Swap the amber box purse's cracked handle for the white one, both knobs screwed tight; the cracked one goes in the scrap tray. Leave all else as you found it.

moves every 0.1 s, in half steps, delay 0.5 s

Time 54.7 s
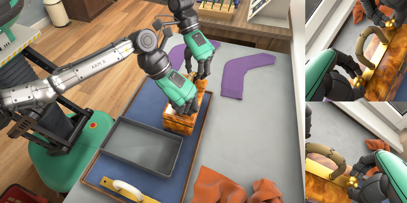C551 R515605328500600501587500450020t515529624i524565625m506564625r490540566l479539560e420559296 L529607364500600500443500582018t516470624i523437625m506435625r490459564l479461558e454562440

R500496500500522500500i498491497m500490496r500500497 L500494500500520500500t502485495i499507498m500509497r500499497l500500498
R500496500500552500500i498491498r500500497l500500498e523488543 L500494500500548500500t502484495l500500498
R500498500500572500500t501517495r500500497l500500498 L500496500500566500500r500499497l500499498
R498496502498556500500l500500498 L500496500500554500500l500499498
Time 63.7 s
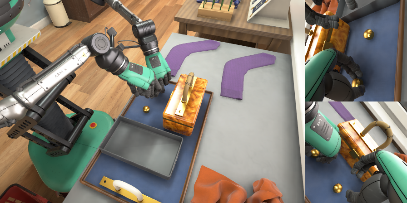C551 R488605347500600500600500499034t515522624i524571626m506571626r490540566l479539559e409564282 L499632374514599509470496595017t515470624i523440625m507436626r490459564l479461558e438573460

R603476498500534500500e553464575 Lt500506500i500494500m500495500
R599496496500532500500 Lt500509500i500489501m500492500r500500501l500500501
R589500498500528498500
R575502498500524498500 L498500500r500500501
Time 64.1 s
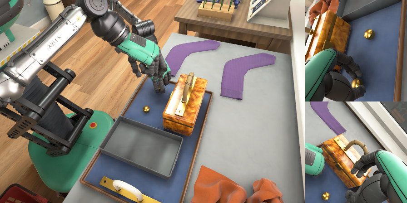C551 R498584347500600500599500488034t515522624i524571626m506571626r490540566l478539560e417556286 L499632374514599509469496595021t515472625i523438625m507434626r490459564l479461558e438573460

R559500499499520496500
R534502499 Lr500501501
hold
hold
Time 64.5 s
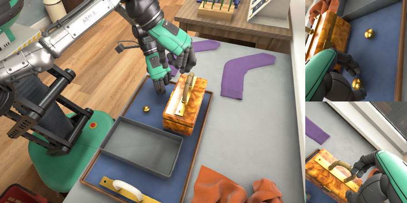C551 R515582347499600500595502469034t515522624i524571626m506571626r490540566l478539560e426549301 L499632374514599509469496595037t515479625i523428626m507426626r490459565l479461559e438573460

hold
hold
R500518500 L505500503495500509500
R502534500 L509500507490500516500
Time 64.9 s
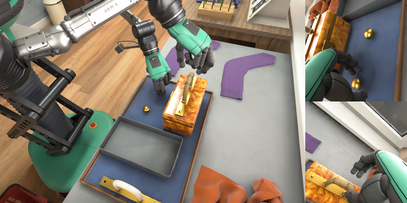C551 R523582347500600500592500461034t515522624i524571626m506571626r490540566l478539560e429546309 L499632374514599509469496595040t515481625i523426626m507425626r490460566l479461559e438573460

R502542498500498500500 L515498508487498520500
R502534500t500503500i500495500m500496500 L513498506487500518500t500497500i501502500m500503500
R500524498t500509500i500490500m500491500 L509498503492500511500t500495499i500504499m500503499
R498512500t500513500i500487500m500487500 L502500502497500505500t500497500i500503500m500503500
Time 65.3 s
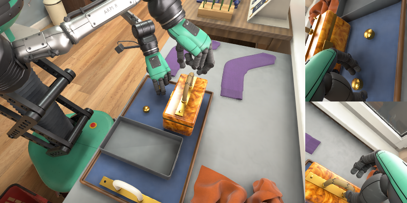C551 R523584347500600500592500461034t515522624i524571626m506571626r490540566l478539560e429546309 L499632374510599507469496595040t515481625i523426626m507425626r490460566l479461559e438573460

Rt500511500i500493500m500494500 L500500500t500494500i500506500m500505500
R500502500t500504500i500495499m500494499 Lt500491500
R500502500t500502499i500496499m500497499 Lt500496500i500506500m500506500
R500504500t501509497i499493498m500494498r500500498l501501498 Lt500496500i500505500m500505500
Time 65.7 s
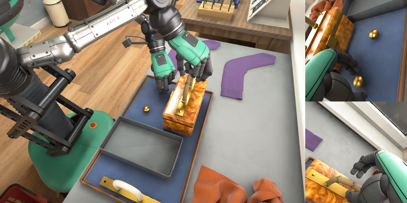C551 R523590347500600500592500462027t515525625i524567626m506567626r490540566l478539560e428549310 L501632375500600500469500595036t515479624i524428626m507427625r490460566l479461559e439572459

Rt502517494i498491497m499493497r500500497 Lt499500500i500501500m500501500
Rt502519493i498490496m499492496r500500497l501500497 Lt500493499i500503499m499503499r500500499l500500499
Rt502519493i498490496m499491496r500500497l500500497 Lt501486496i499506498m499506497r500500497l500500497
Rr500500497 L500500500t502482494i499509497m499508496l501500497
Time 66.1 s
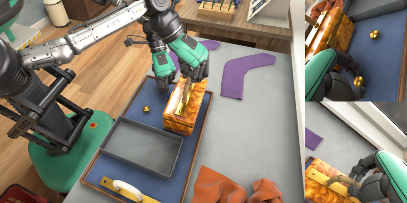C551 R523591347500600500592500462012t515533625i524559626m507559626r490540566l478539560e428550310 L501632375500600500469500595022t515471624i524435626m507433625r490460566l479461559e439572459

Rr500500497l501500498 Lr500500497
Rr500500497l501501498 L500500500i498510497m500509497r500500497l501499498
Ll500500498
R500490500r500501497l500500498 L500492500t501484495r500500497l500500498
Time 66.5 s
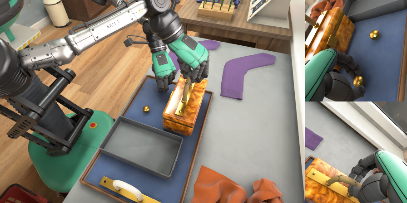C551 R523591347500600500592500462009t515534624i524558625m506558625r490540563l479539557e428550310 L501632375500600500469500595018t515469624i524437625m506435625r490460565l479461558e439572459

R500470500l500500498 L498478500r500500497l500500498
R491454493500488500500 L500458502
R474452478500470500500e488494437 L501442504500502500500i499509497r500499498l500499498
R457466460500452500500r499501499l500501499e473506405 L506428509500506500500
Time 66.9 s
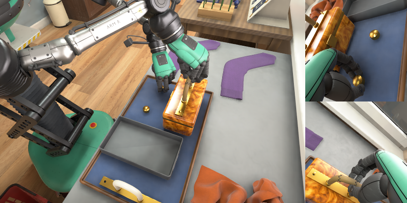C551 R523591347500600500592500462009t515534624i524558625m506558625r490540559l479540554e428550310 L501632375500600500469500595017t515468624i523438625m506436625r490460561l479460555e439572459

R450482451500440500500 L511422517500510500500
R445496448500434502500 L516420524500512500500r500499499l500499499
R443500448500434502500r500501499 L519422527500514502500
R443500448500434500500 L526424526500516502500e523466502
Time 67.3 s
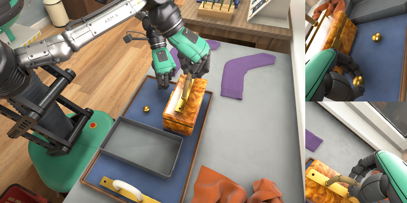C551 R520584344500600500596500474009t515534624i524558625m506558625r490541557l479540552e427548304 L501624375500600500469500595017t515469624i524438625m506436625r490460558l479460552e440570461

R443500448500432500500 L536430523500518502500r499499499
R445498448502432502500 L553438514500518500500
R443500448502432502500 L565452504500518500500
R445500448502434502500 L572466496500518500500
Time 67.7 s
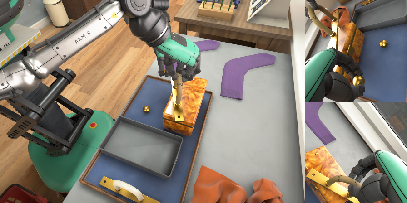C551 R511583335500600500599500512009t515534624i524558625m506558625r490542556l478541551e418552285 L504610379500600500476500597017t515469624i524438625m506436625r490459557l478459551e443565463

R443502448500432500500 L572478493500516500500
R445508448500434500500 L565484492500514500500
R445526450500434502500 L559488490500512500500
R455548461500448502500 L551490492500512498500
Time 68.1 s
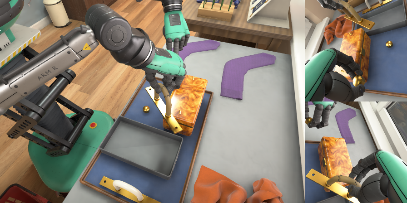C551 R498583324500600500580500559009t515534624i524558625m506558625r490542556l478541551e408553273 L516597382500600500490500600017t515469624i524438625m506436625r490458556l478459551e449559458

R472570476500468502500 L545492493502510498500
R488576490500486502500e490520504 L536494496502506498500
R496568499 L528494496502504500500
R498546500 L518496499500504500500
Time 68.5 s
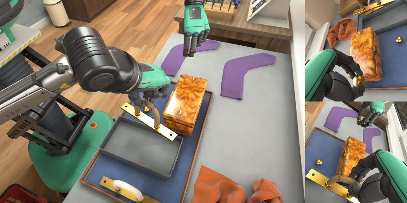C551 R489585315501600499551500586009t515534624i524558625m506558625r490542556l478541551e401554268 L527594381499600500499500600016t515469624i524438625m506436625r490458556l478459551e458553443

R498524500
R500504500
hold
hold
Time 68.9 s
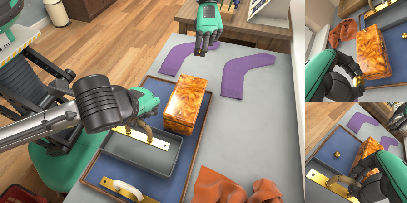C551 R485600312500600500538500593009t515534624i524558625m506558625r490542556l478541551e399558268 L536593380499600500505500600016t515469624i524438625m506436625r490458556l478459551e462546431

R500518500
R500538500
R498550500
R498546500
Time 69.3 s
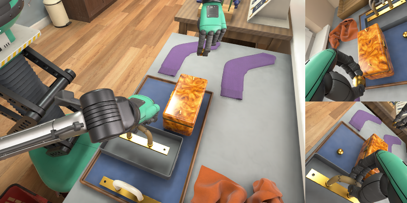C551 R485602312500600500538500593009t515534624i524558625m506558625r490542556l478541551e399559269 L536593380500600500506500600016t515469624i524438625m506436625r490458556l478459551e462543428

R498538500
R498530500
R500516500
R500506500500498500500t501514495i499492497m500494497r500501500
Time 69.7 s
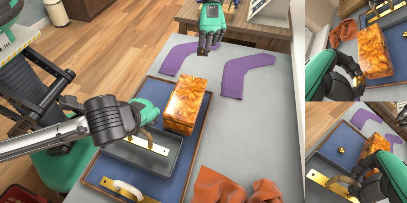C551 R485609312500600500538500592009t515534624i524558625m506558625r490542556l478541551e399561270 L536593380500600500506500600016t515469624i524438625m506436625r490458556l478459551e462544428

R500504500500496500500t500505498i500497499m500498499r500501500
R500504500500494500500t500499500i500501500m500501500r500499500
Ri500502500m500502500r500499500
Rt500499500i500502500m500503500
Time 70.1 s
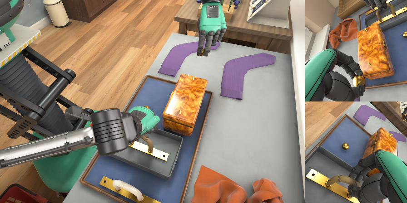C551 R485614312500600500538500592009t515534624i524558625m506558625r490542556l478541551e398563271 L536593380500600500506500600016t515469624i524438625m506436625r490458556l478459551e462544428

Rt500498500i500503500m500503500
R498498500t500495500i500506500m500506500r500500501l500499501
Rt500490500i500511500m500511500r500498503l501498503
Rr500499506l500498505
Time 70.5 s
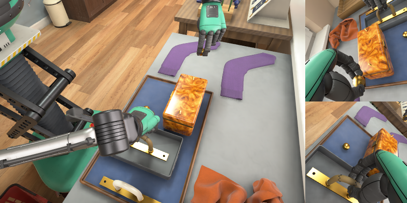C551 R485614312500600500535500594012t515532624i524559625m506559625r490542556l478541551e399563271 L536593380500600500506500600016t515469624i524438625m506436625r490458556l478459551e462544428

R500486498t500495500
R500458498r500500503
R497440480r500500502l501500502
R489448447500502500500r500500502
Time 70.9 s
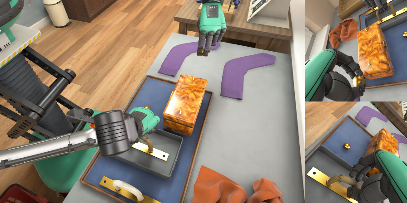C551 R485614312500600500535500594028t515525624i524568625m506568625r490540559l479540553e399563271 L536593380500600500506500600016t515469624i524438625m506436625r490458556l478459551e462544428

R482470414r500500502l501500502e473476468
R477492396500502500500r500500502l500500502e469480469
R479504396500502500500r500500502e472484474
R481510406
